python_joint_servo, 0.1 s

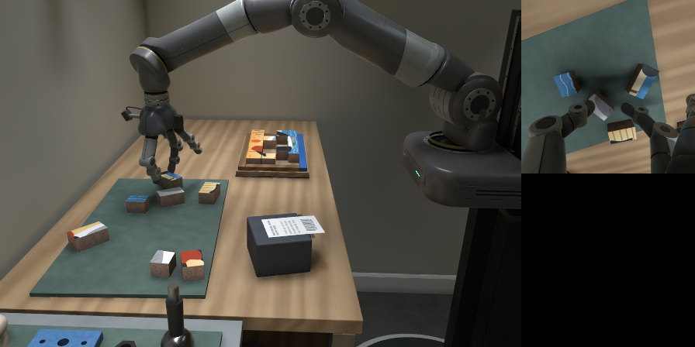R joints -9 55 -24 63 -4 78 74, 761 -60 91, -1 -6 -100, -33 -94 6, 44, tips 0 -35 176, 30 125 157, 0 32 178, -30 125 157. Torso joints 765. Base. Camera 457 1046 527, 5 -93 -37, -100 -5 0
arm.servo_j([-0.151, 0.963, -0.418, 1.091, -0.073, 1.361, 1.296])
arm.gripper.move(0.044)
arm.move_thumb(0.000, -0.035, 0.176)
arm.move_index(0.030, 0.125, 0.157)
arm.move_middle(0.000, 0.032, 0.178)
arm.move_ring(-0.030, 0.125, 0.157)
torso.move(0.765)
base.move(0.000, 0.000, 0.000)

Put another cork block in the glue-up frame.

arm.servo_j([-0.158, 1.044, -0.374, 0.931, -0.117, 1.436, 1.188])
arm.move_thumb(0.000, -0.035, 0.175)
arm.move_index(0.030, 0.124, 0.157)
arm.move_middle(0.000, 0.033, 0.178)
arm.move_ring(-0.030, 0.124, 0.157)
